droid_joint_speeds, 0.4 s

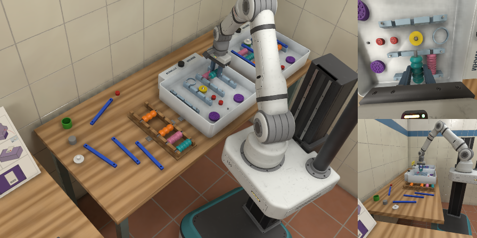R joints 107 42 103 0 35 59, -99 -513 110, 0 1 -100, 23 -97 -1, 30. Torso joints 553. Base. Camera 796 485 1255, -38 -54 -75, -85 51 7

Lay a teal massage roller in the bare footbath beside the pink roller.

[0.04, 0.11, -0.03, 0.00, -0.08, -0.05, 1.00, 0.000, 0.000, 0.000, 0.000]
